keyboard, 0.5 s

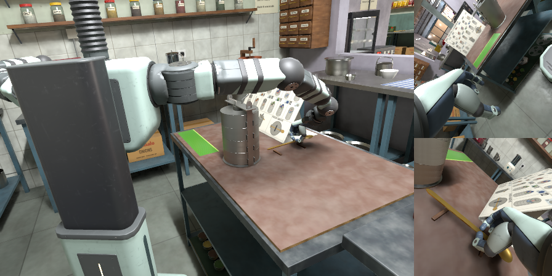R 323 448 996, -21 98 -3, -37 -5 93, 1, tips 15 28 91, 16 46 92, 5 37 54, -8 35 49. L -545 295 1125, 1 100 -1, -97 0 -26, 39, tips 13 -4 105, 12 -75 105, 5 -37 62, -8 -34 55. Base. Camera 1268, -3 37 93, 100 9 0

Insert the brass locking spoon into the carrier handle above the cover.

R> a1 r33 w1 x1
